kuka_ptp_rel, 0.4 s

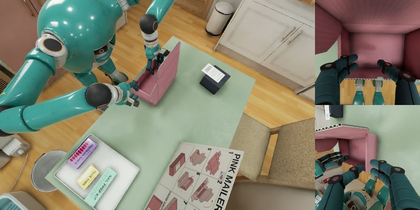R joints 97 91 -44 115 -54 70 -44, 474 -164 135, 6 63 -77, 8 -78 -62, 14, tips 0 -17 146, 12 14 147, -12 14 147. L joints 152 55 -97 117 -77 76 1, 460 39 94, 25 1 -97, 0 -100 -1, 45, tips 0 32 146, 12 -30 146, -12 -30 147. Torso joints 304. Base. Camera 684 -423 717, -15 41 -90, 84 53 10

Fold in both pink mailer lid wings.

R: PTP_REL {A1 -11.23, A2 -4.05, A3 3.23, A4 -19.10, A5 18.97, A6 -1.03, A7 -27.50}
R: GRIP(0.0)
R: SET_thumb({thumb_x 0.0, thumb_y 15.2, thumb_z -5.7})
R: SET_index({index_x 0.0, index_y -11.6, index_z -3.8})
R: SET_middle({middle_x 0.0, middle_y -11.0, middle_z -3.8})
L: PTP_REL {A1 -5.06, A2 -5.81, A3 -3.43, A4 -3.58, A5 -6.27, A6 -2.59, A7 2.29}
L: GRIP(45.0)
